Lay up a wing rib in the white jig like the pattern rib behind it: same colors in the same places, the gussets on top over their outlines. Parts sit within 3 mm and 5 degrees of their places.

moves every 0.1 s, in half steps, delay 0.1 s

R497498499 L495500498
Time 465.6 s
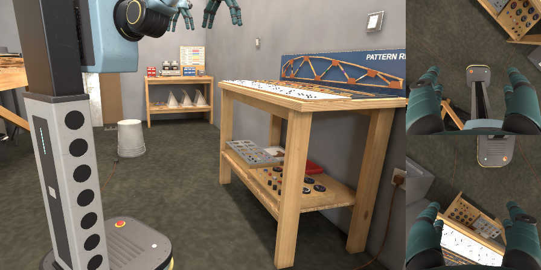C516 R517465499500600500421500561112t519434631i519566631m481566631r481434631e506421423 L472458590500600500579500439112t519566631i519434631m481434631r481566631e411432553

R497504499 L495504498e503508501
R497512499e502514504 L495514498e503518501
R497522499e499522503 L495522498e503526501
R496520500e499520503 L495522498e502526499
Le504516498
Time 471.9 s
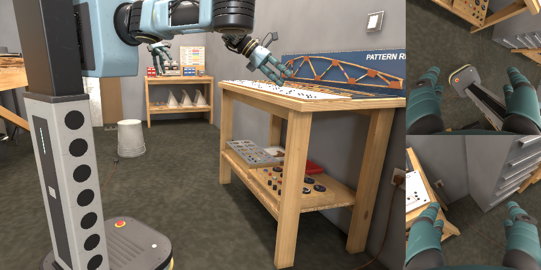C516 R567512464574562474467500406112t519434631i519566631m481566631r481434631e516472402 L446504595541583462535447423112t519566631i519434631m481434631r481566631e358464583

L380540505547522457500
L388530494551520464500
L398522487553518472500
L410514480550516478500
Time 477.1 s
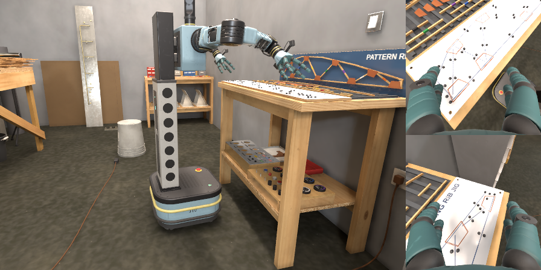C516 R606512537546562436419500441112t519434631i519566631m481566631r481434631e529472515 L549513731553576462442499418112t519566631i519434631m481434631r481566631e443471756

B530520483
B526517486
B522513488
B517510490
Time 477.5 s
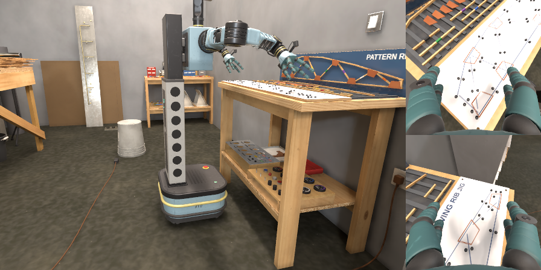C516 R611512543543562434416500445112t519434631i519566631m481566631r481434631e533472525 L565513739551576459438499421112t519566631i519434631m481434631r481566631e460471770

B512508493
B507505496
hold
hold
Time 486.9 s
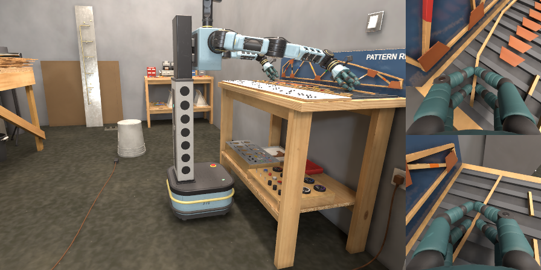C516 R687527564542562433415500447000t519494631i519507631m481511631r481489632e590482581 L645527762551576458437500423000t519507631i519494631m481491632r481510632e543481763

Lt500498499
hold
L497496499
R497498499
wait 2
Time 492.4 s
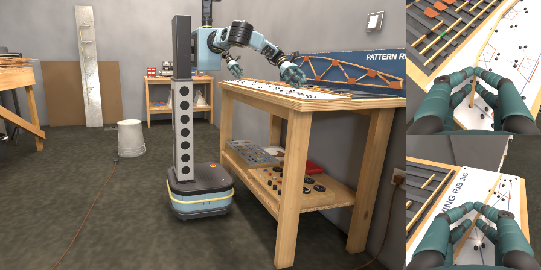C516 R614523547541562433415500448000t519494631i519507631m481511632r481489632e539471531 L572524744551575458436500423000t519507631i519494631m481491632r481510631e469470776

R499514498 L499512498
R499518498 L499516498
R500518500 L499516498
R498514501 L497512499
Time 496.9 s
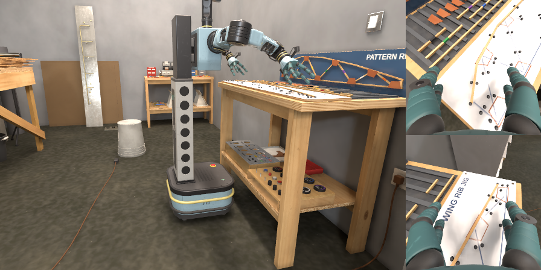C516 R615517547542562433415500447099t519443631i519558632m481558632r481442632e538471531 L572518744551575458436500423112t519566631i519434631m481434631r481566631e468469776

R524502532506482503500t500511500i500489500m500489500r500510500 L500500500502500504500
R536502546507476505500t500512497i500488499m500488499r500512500 L500500500505500504500
R544502556510472506500t500513492i500488495m500488494r500512497 L498502501506500506500
R550502564511468508500t500515485i500488489m500488488r500511491 L497502499506500508500
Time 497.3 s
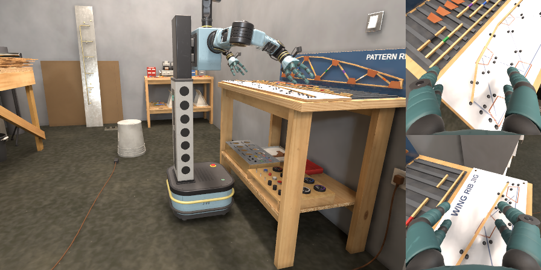C516 R619518553546565439421500439076t519455630i519547631m481547631r481452631e540471531 L572518744550577460437500423112t519566631i519434631m481434631r481566631e469469776

R552502568509464509500t500515484i500483483m500483483r500514485 L499502498506500508500
R553504569510464510500t500512487i500486484m500486485r500515483 L499502498506500508500
R551504570510464510500t500509491i500489488m500489488r500512486 L499502498506500508500
R551502570510464510500t500508495i500492492m500492492r500509490 L497502499506500508500
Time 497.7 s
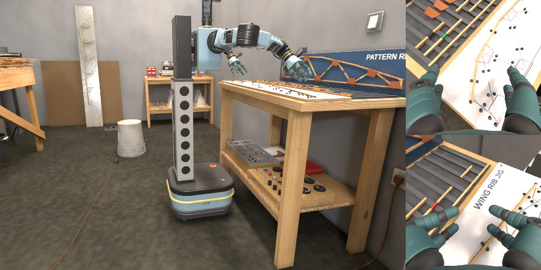C516 R628519564553570453434499425041t519472612i519530615m481529615r481469617e547473533 L572518744546580462437500423112t519566631i519434631m481434631r481566631e471469777

R551502570509464509500t500509498i500492496m500492496r500508495 L497502499506500508500
R553502569507464510500t500504500i500491498m500491498r500509497e545502521 L498502501506500508500e508502502
R553502569507464510500t500504500i500497499m500495499r500509499 L498502501506500506500
R551502570507464512500i500495499m500495499r500506499 L499502498506500506500
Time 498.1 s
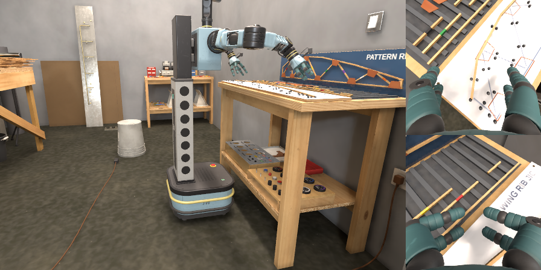C516 R637520576556576467450500413024t519481609i519521610m481520609r481478610e554475536 L572519744542584465437500423112t519566631i519434631m481434631r481566631e473470778

R549504571507464512500t500502499i500498499m500499499r500501499 L499502498506500508500
R549504571507464512500t500501500i500497500m500498500r500501500 L499502498506500508500
R551504570506464511500t500501499i500499499m500499499r500502499 L497502499506500508500
R552502572504464512500t500500501i500499500m500500501r500501500 L497502499506500508500
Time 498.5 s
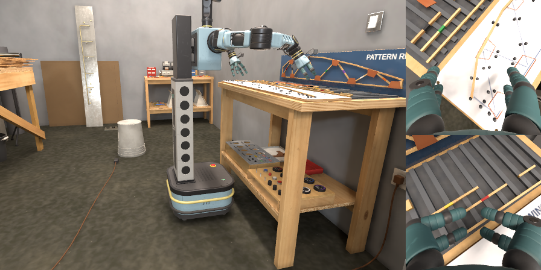C516 R646520588555581481469500405019t519483609i519518609m481518609r481482609e563475541 L572520744539587469437500423112t519566631i519434631m481434631r481566631e476470778

R550502573504464512500i500499500m500499500 L497502499506500508500
R550502573502464512500 L500502500506500508500
R549504571502464512500 L500502500506500508500
R549504571502464512500t500501499 L497502499506500506500
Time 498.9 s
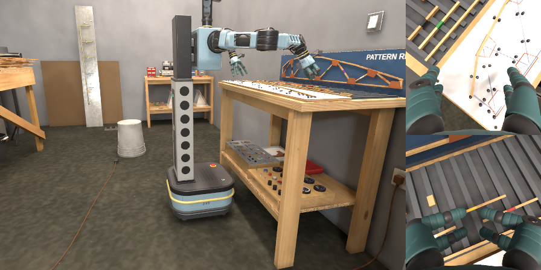C516 R655521601552585494489499401019t519482610i519517609m481517609r481483609e572476548 L572520744534590472437500423112t519566631i519434631m481434631r481566631e479470779

R547504570502464512500 L497502499506500506500
R547508570500464513500 L497502499506500508500
R548514572499464512500 L497502499506500508500
R546522569499466512500 L499502498506500508500
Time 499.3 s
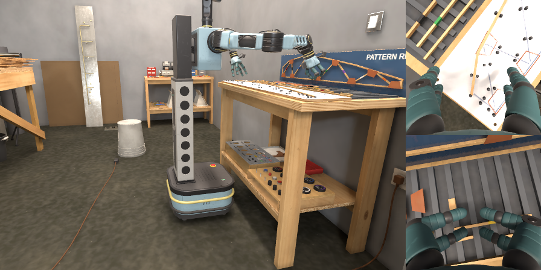C516 R663523613544590504509500400018t519483609i519517609m481517609r481483609e580477558 L572521744531592475437500423112t519566631i519434631m481434631r481566631e481471780

R541528564498468510500 L500502500504500507500
R532526551498474508500 L500502500503500505500
R523522535498482505500 L497500499502500504500
R513514520499490503500
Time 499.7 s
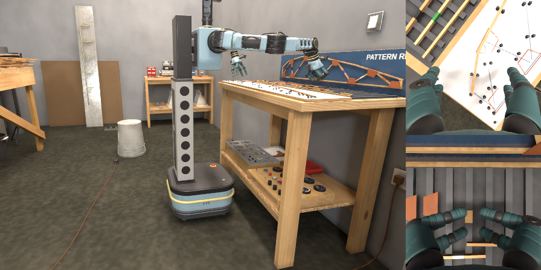C516 R670527623537592510527500404018t519483609i519517609m481517609r481483609e587478571 L572521745527594477437499423112t519566631i519434631m481434631r481566631e484471781

R505508509500494500500
hold
hold
hold
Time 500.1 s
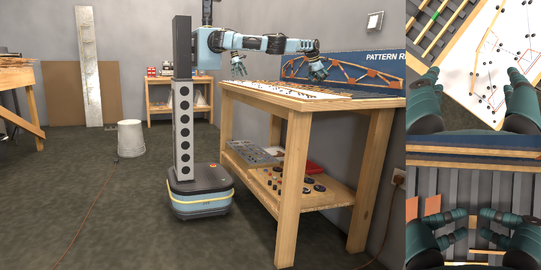C516 R671529625536593511530500405018t519483609i519517609m481517609r481483609e589479574 L572521744527594478437500423112t519566631i519434631m481434631r481566631e484471781

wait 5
R497508499500506500500
R497518499500512500500
R497524499500512500500
R497524499500510500500
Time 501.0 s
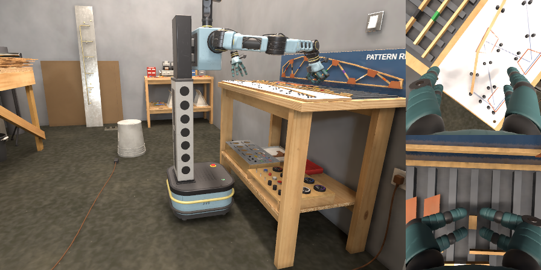C516 R671530625536593510527500404018t519483609i519517609m481517609r481483609e589479575 L572521744527594478437500423112t519566631i519434631m481434631r481566631e484471781

R497518499
R497514499
hold
hold
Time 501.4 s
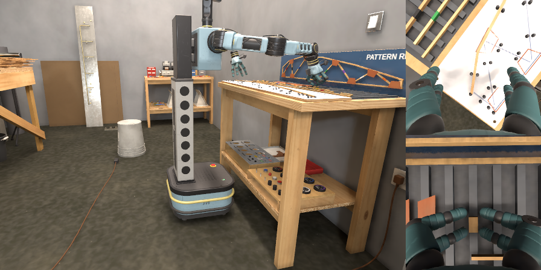C516 R671533625537593509523500403018t519483609i519517609m481517609r481483609e589481575 L572521745527594478437500423112t519566631i519434631m481434631r481566631e484471781

hold
hold
R497500499t500505500i500495500m500495500r500505500
hold
Ri500495500
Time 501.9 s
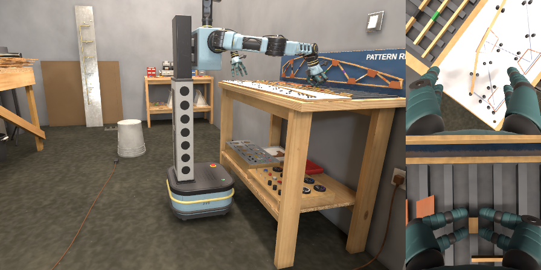C516 R671534625537593509523500403014t519485609i519515609m481515609r481485609e589481575 L572521745527594478437500423112t519566631i519434631m481434631r481566631e484471781

R499498498t500504500i500495500m500496500r500505500
Rt500501499i500498499m500498499r500502499
Rt500501499i500498498m500497498r500503498
R499498498t500502499i500497498m500496498r500504498
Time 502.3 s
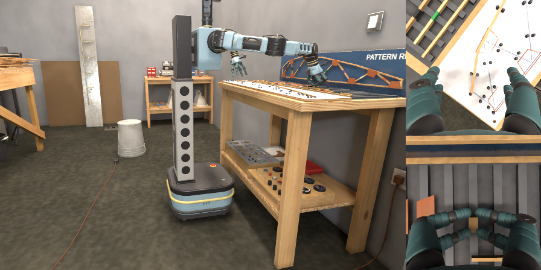C516 R671534625537593509523500403005t519489608i519510608m481511608r481489608e589481575 L572521745527594478437500423112t519566631i519434631m481434631r481566631e484471781

Rr500504498
R497496499
R497494499
R497488499
R498482496t500499501i500502502m500498500r500502500
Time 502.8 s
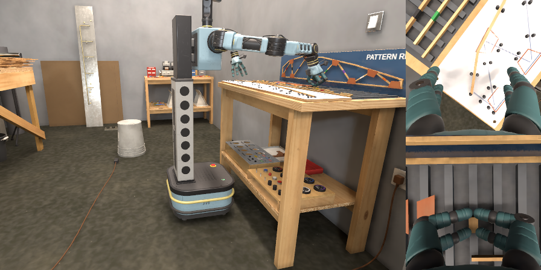C516 R671534625537593509523500403000t519491608i519508607m481511609r481489609e589481575 L572521744527594478437499423112t519566631i519434631m481434631r481566631e484471781

R492472486
R485468472e492480472
R471470445m500497500r500502500
R458476418t500500501
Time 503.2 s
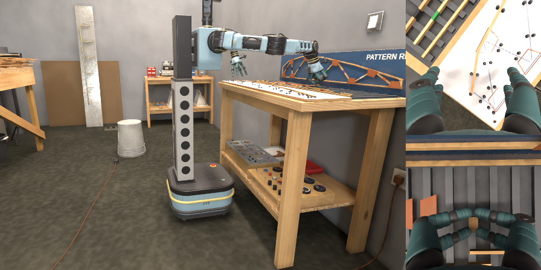C516 R670530624537593509523500403003t519491608i519509608m481511610r481489609e588479573 L572521745527594478437499423112t519566631i519434631m481434631r481566631e484471781

R443486390m500497499r500503500
R436494371m500497498r500503499
R430498361
R429500359r500504498
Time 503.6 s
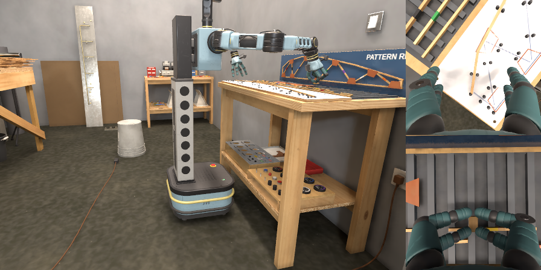C516 R662527608537592509523500403003t519491609i519510609m481511611r481489611e580477558 L572521744527594477437499423112t519566631i519434631m481434631r481566631e484472781

R426500358m500497497r500504497
R426500358m500496497
R426500358
R426498358r500505496
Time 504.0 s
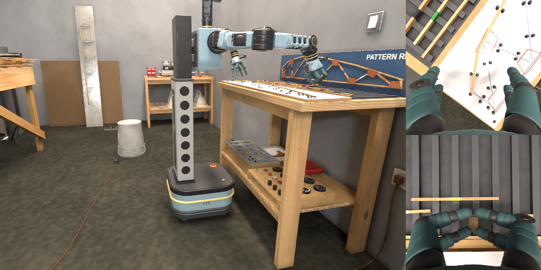C516 R649527582537592509523500403003t519491609i519510609m481511610r481489611e559475539 L572521744527594478437499423112t519566631i519434631m481434631r481566631e484472781

R428498357m500496497
R428498357m500495496
R428500357r500505496
R426500358r500505496
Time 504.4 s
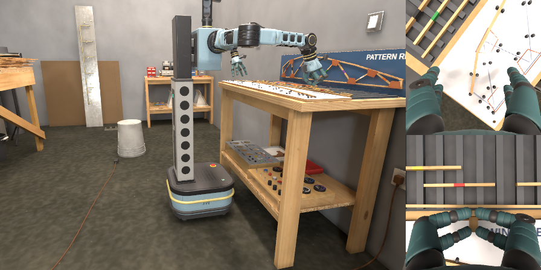C516 R639527561537592509523500403003t519491609i519510609m481511610r481489610e546473533 L572521744527594478437499423112t519566631i519434631m481434631r481566631e484472781

R427500360r500506495
R427500360m500494496e425490490
R427502360m500494495
R428506361r500506495
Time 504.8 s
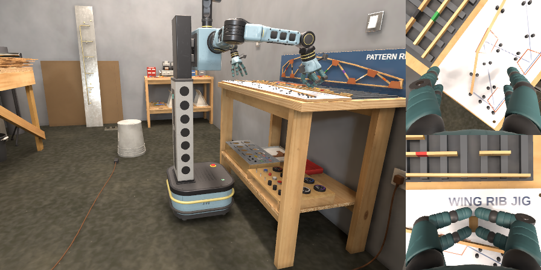C516 R627527538537592509523500403003t519491609i519510609m481511610r481489610e531469530 L572521744527594478437500423112t519566631i519434631m481434631r481566631e484472781

R433510370
R441510384m500493495r500507495
R454508414r500507495
R469506442r500507494
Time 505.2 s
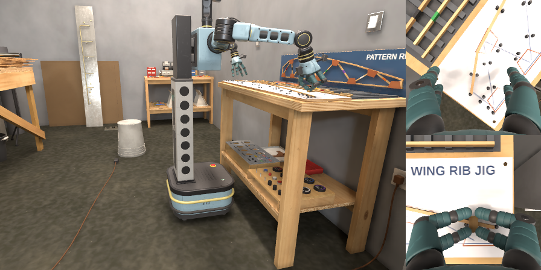C516 R616529516537592509523501403003t519491609i519510609m481511610r481489610e523469530 L572521744527594478437500423112t519566631i519434631m481434631r481566631e485472781

R481504469m500492494
hold
R495500496r500508494
hold
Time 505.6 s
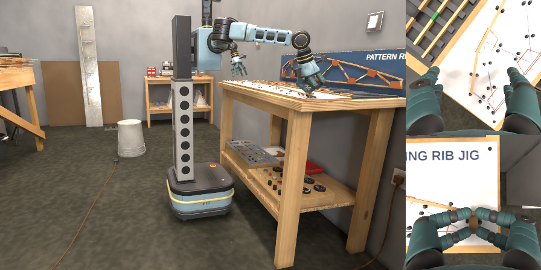C516 R613530508537593509523500403003t519491609i519510609m481511610r481489609e521469530 L572521744527594478437500423112t519566631i519434631m481434631r481566631e485472781

hold
Rm500491494
Rr500509494
hold
Rm500491493
Rm500490493
hold
Rr500510494
Rm500490492r500510493
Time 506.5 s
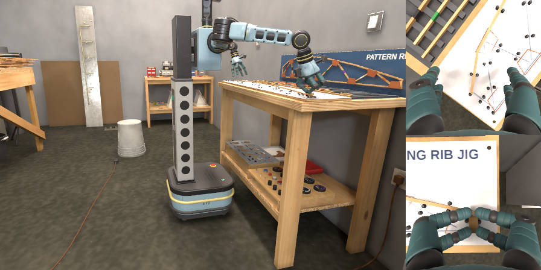C516 R612530508537593509523500403003t519491609i519510609m481511610r481489609e521469530 L572521744527594478437500423112t519566631i519434631m481434631r481566631e485472781

hold
Rm500489492
Rr500511493
R496500500
R494506501500502500500r500511492
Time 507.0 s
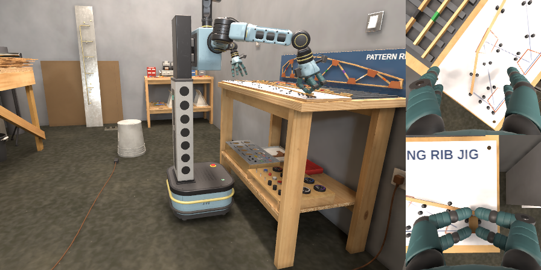C516 R612530508537593509523500403003t519491609i519510609m481511610r481489610e521469530 L572521744527594478437500423112t519566631i519434631m481434631r481566631e485472781

R494508501500504500500
R494508501m500488491
R496506500r500512491
R498506501
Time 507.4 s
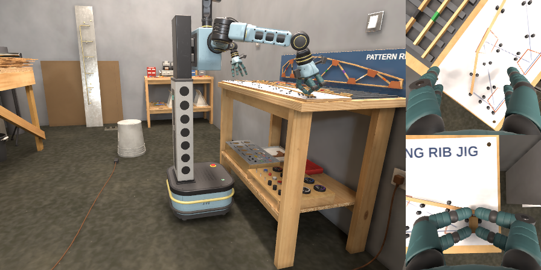C516 R612531508537593508522500402003t519491609i519510609m481511610r481489610e521468530 L572521744527594478437500423112t519566631i519434631m481434631r481566631e485472781

R498506501
Rr500512490
R498502501m500487490
Rr500513490
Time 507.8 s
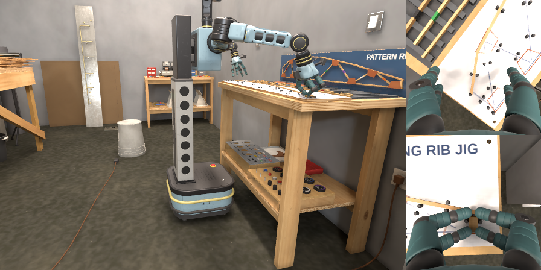C516 R612532508537593508521500402003t519491609i519510609m481511610r481489610e521469530 L572521744527594478437500423112t519566631i519434631m481434631r481566631e485472781

hold
Rr500513489
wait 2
Rt500492500i500507501m500494491r500506490 Lt500488500i500512500m500512500r500488500
Rm500495491r500505490
Ri500506500m500496491r500504490 Lt500489500i500512500m500512500r500488500
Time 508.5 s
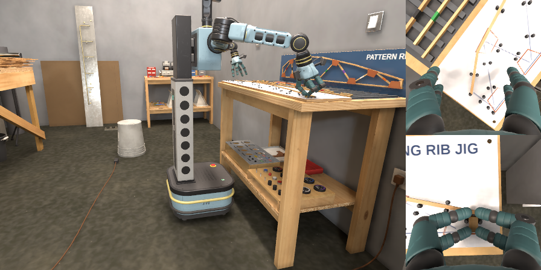C516 R612532508537593508522500402005t519489609i519511609m481511609r481489610e521469530 L572521744527594478437500423112t519564631i519436631m481436631r481564631e485472781

Rm500497494r500503493 Lt500489500i500511500m500511500r500489500
Rm500498495r500502495 Lt500489498i500511499m500511499r500489499
Ri500501500m500499497r500501498 Lt500489495i500511495m500511495r500489495
Rm500500499r500500499 Lt500487487i500511489m500512489r500489489
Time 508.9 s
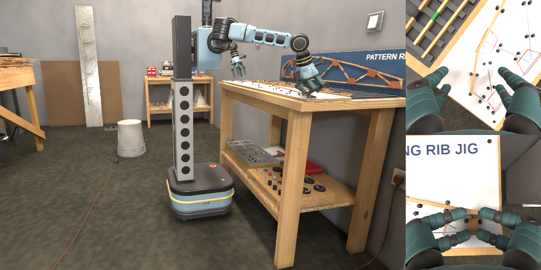C516 R612532508537593508522500402018t519483609i519516609m481512605r481489603e521469530 L572521744527594478437500423081t519548631i519451631m481451631r481549631e485472781

Rr500499501 Lt500484483i500517482m500517482r500483482
Rm500501502r500498503 Lt500487485i500515484m500515484r500485484
Rm500503504r500497505 Lt500491490i500512488m500511488r500488488
Rm500504505r500496505 Lt500492494i500509492m500509492r500491492
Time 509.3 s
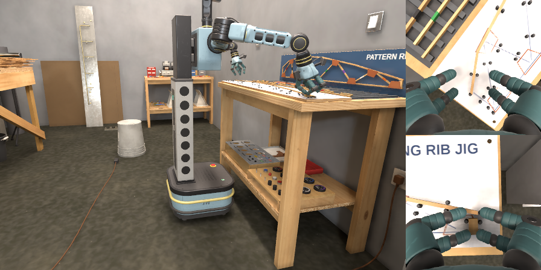C516 R612532508537593508522500402018t519483609i519517609m481512604r481488604e521469530 L572521744527594478437500423046t519530615i519468617m481468617r481532617e485472781

Rm500504504r500496504 Lt500491497i500508496m500508496r500492496
Lt500490499i500509498m500509498r500491498
Rm500502501 Lt500489500i500510499m500510499r500491499
Lt500495500i500506500m500506500r500494500
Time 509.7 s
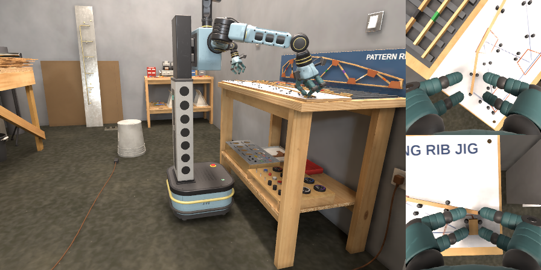C516 R612532508537593508522500402018t519483609i519517609m481516609r481484609e521469530 L572521744527594478437500423025t519520609i519478610m481478610r481522610e485472781

Lt500495500i500505500m500505500r500495500
Li500505500m500505500r500495500
Lt500498499i500502499m500502499r500498499
Lt500499500i500503500m500503500r500497500
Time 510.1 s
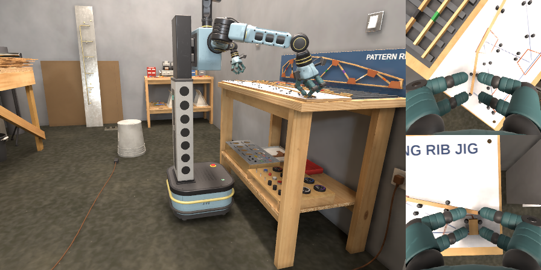C516 R612532508537593508522500402018t519483609i519517609m481517609r481483609e521469530 L572521744527594478437500423011t519512609i519485609m481486609r481515609e485472781

hold
R498494501 L500500500500498500500m500501500
R498482501 L504500498500494500500r500499500
R500468500500502500500e496504500 L510500497500484500500
R504456503500504500500 L518500495500474500500
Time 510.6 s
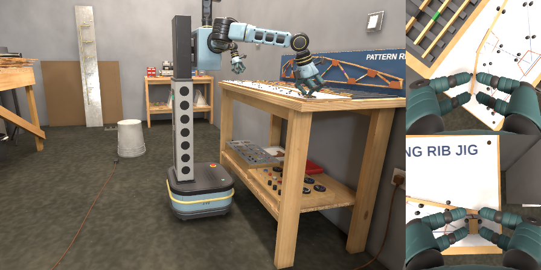C516 R612531508537593508521500402018t519483609i519517609m481517609r481483609e521468530 L572521744527594478438499421007t519511609i519488609m481488609r481512609e485472781

R511454503500510500500 L525500491502462499500
R519462506500518500500 L531502490502452499500
R527474508500526500500 L533502489502446499500
R534486509500532500500 L535502488500444500500
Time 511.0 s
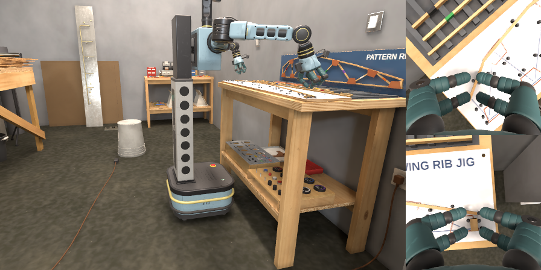C516 R614524508537593506515500401018t519483609i519517609m481517609r481483609e521468530 L577522743531594485457500410007t519511609i519488609m481488609r481512609e489472781

R537494510500536500500 L535500488499444498500
R538498512498538501500 L535500488499444498500
R538498512498538501500 L533500489501442497500
R538498512500538500500 L531500490502442499500
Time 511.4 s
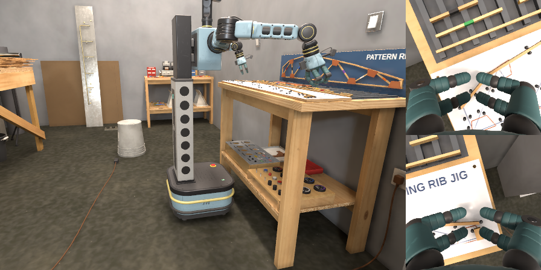C516 R620523510537593498494500400018t519483609i519517609m481517609r481483609e525468530 L583522741534594496488500401007t519511609i519488609m481488609r481512609e497474782

R537498510500538500500 L530502488502442499500
R537498510500540500500 L530502488500444500500
R537498510500540500500 L530502488499444498500
R536498512500538500500 L528500489501444497500e563502487
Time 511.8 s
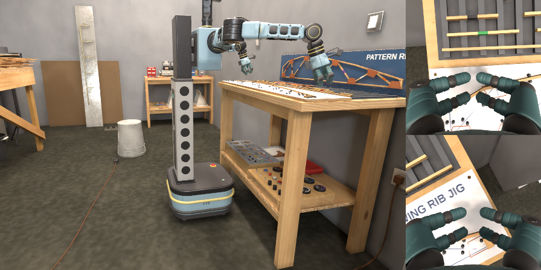C516 R627523511535593490472500404018t519483609i519517609m481517609r481483609e532468530 L589522739533594507521500402007t519511609i519488609m481488609r481512609e508476781

R536498512498538501500 L527500488501442497500
R536498512498538501500 L527500488502442499500
R536498512497538499500 L527500488500444500500
R533498512499538498500 L526502489500444500500
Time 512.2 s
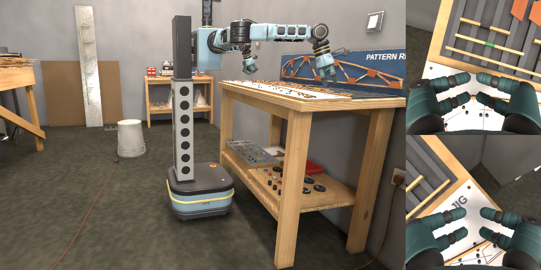C516 R633523512531594483451500413018t519483609i519517609m481517609r481483609e539470531 L594522738529594518552500415007t519511609i519488609m481488609r481512609e518477778

R533498512500538500500 L525502487502444499500
R533498512500538500500 L524500485502444499500
R534498513500538500500 L524500485502444499500
R534498513500540500500 L524500485499442498500
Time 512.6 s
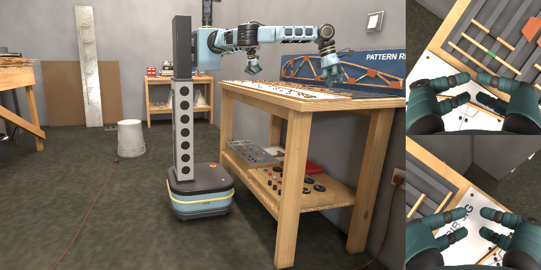C516 R639524514526594477434500425018t519483609i519517609m481517609r481483609e547472533 L598523735522594527577501436007t519511609i519488609m481488609r481512609e529478774

R533498514500540500500 L521502484499442498500
R533498514500538500500 L521502484500444500500e553492463
R534498516498538501500 L520502482502444499500e554474460
R534498516498538501500 L522502482502444499500e551466459
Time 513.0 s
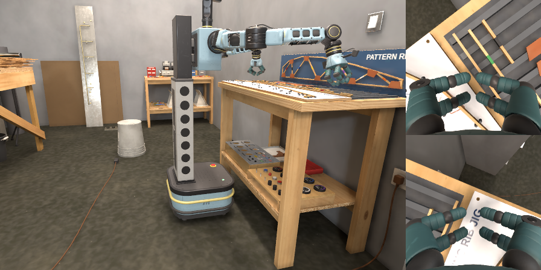C516 R645524516520594472418500442018t519483609i519517609m481517609r481483609e556475537 L602523733512594532593501464007t519511609i519488609m481488609r481512609e538479768

R534504516497538499500 L522506482502444499500e546462462
R532510517499538498500 L522512482499444498500e544476459
R529518516499536498500 L520520482499446498500e540486460
R526522515500534500500 L517524482499450498500e537494462
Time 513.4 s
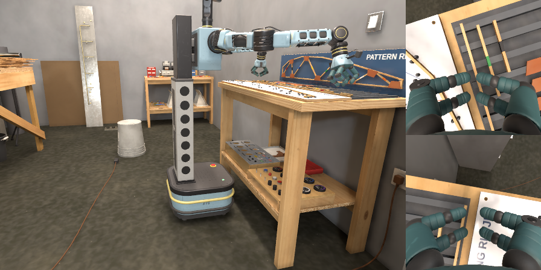C516 R651525518513594468408500462018t519483609i519517609m481517609r481483609e566476544 L606525730501594535600501497007t519511609i519488609m481488609r481512609e546473761

R522522511500528500500 L515524485500460500500e530496466
R515518510500520500500 L510520490502470499500e523500474
R508512507499512498500 L503514494499482498500e514502484
hold
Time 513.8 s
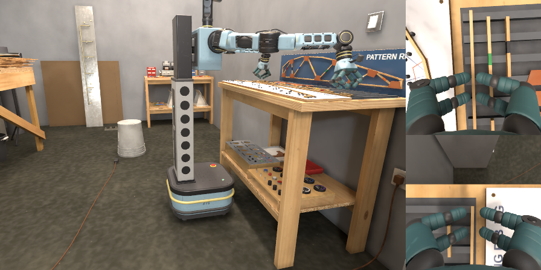C516 R655529520508594467403500477018t519483609i519517609m481517609r481483609e574477551 L608529727493594534598501519007t519511609i519488609m481488609r481512609e551472755

L497502499
L498500501500500500500
hold
hold
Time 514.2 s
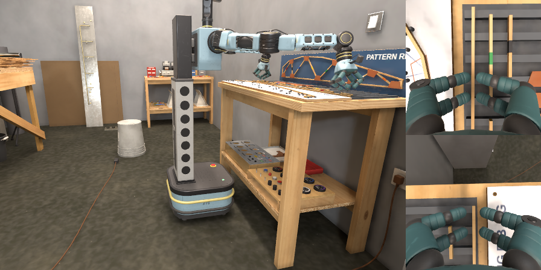C516 R655529520508594467402500478018t519483609i519517609m481517609r481483609e575478552 L609529727492594534598500522007t519511609i519488609m481488609r481512609e552472755

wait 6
R496496502 L497498504
hold
hold
hold
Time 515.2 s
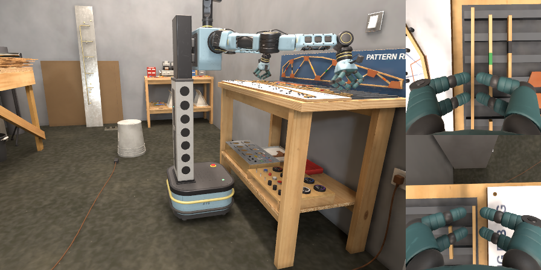C516 R655529520508594467402500478018t519483609i519517609m481517609r481483609e575478552 L609529727492594534598500521007t519511609i519488609m481488609r481512609e552472755

R495504503t500505500i500495500m500495500r500505500 L496506502
R495510503 L496512502499498498500
R495514503t500501499i500499499m500499499r500501499 L495516503
R495512503t500502498i500496498m500496498r500504498 L496514502
R495512503t500501499i500498499m500499499r500501499 L496512502
